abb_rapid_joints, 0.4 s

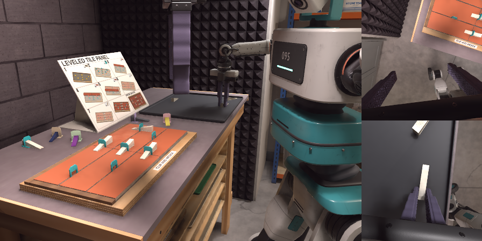R joints 86 124 -90 113 -89 85 112, 182 -588 919, 0 0 -100, -84 55 -1, 17. L joints 140 41 -116 82 125 -103 37, 457 268 1192, 0 0 -100, 0 -100 0, 128. Torso joints 363. Base. Camera 490 768 1277, -7 -95 -31, -100 8 -1
T_ROB_R: MoveAbsJ [85.5,124.3,-89.9,112.9,-89.3,85.5,111.7], vmax, fine, tool0;
T_ROB_R: g_MoveTo 17.1;
T_ROB_L: MoveAbsJ [139.6,40.6,-116.4,82.3,124.6,-103.4,37.2], vmax, fine, tool0;
T_ROB_L: g_MoveTo 128.0;
Set_torso [362.9];
Set_base [0.0,0.0,0.0];

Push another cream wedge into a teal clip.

T_ROB_R: MoveAbsJ [85.4,124.2,-89.1,112.6,-88.8,86.2,111.4], vmax, fine, tool0;
T_ROB_R: g_MoveTo 0.0;
Set_base [0.0,-0.1,0.0];
